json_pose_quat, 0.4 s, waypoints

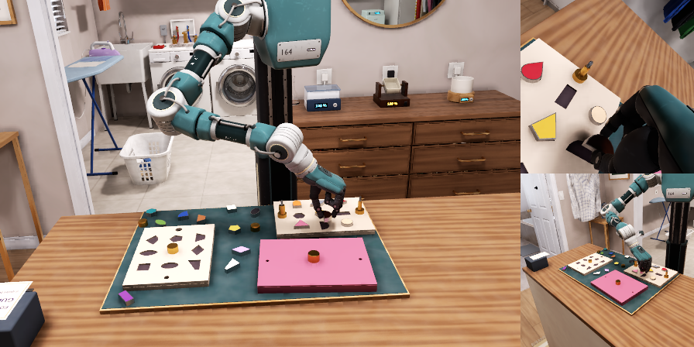R 464 -42 947, 0 0 -100, 26 96 0, 9, tips 15 29 125, 16 60 125, 7 45 63, -10 43 56, -22 42 51. Base. Camera 1406 -462 1495, -89 24 -39, 27 96 -4
{"arm": {"position": [0.464, -0.042, 0.947], "rotation": [0.001, 0.132, 0.991, 0.001], "gripper": 0.009, "thumb": [0.015, 0.029, 0.125], "index": [0.016, 0.060, 0.125], "middle": [0.007, 0.045, 0.063], "ring": [-0.010, 0.043, 0.056], "little": [-0.022, 0.042, 0.051]}, "base": [0.000, 0.000, 0.000]}

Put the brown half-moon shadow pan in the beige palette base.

{"arm": {"position": [0.456, -0.048, 0.930], "rotation": [-0.002, 0.129, 0.992, 0.001], "gripper": 0.000, "thumb": [0.016, 0.038, 0.122], "index": [0.017, 0.052, 0.123], "little": [-0.021, 0.041, 0.052]}}
